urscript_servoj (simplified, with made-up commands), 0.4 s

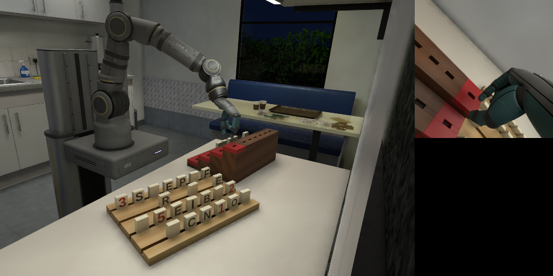R joints -8 7 18 113 -44 42 66, 478 118 1010, -4 -8 -100, 97 -25 -2, 11, tips 12 23 104, 13 56 106, 5 36 62. Torso joints 551. Base. Camera 842 -627 1274, -48 81 -32, 85 52 4
servoj([-0.1359, 0.1308, 0.3104, 1.9701, -0.7620, 0.7291, 1.1527])
rq_move(222)
set_thumb([0.012, 0.023, 0.104])
set_index([0.013, 0.056, 0.106])
set_middle([0.005, 0.036, 0.062])
set_torso([0.551])
set_base([0.000, 0.000, 0.0000])

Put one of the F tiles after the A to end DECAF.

servoj([-0.0486, 0.1813, 0.1674, 2.0795, -1.0179, 0.6676, 1.1634])
rq_move(221)
set_thumb([0.012, 0.024, 0.104])
set_index([0.012, 0.055, 0.106])
set_middle([0.005, 0.037, 0.062])
set_base([0.000, 0.000, -0.0001])
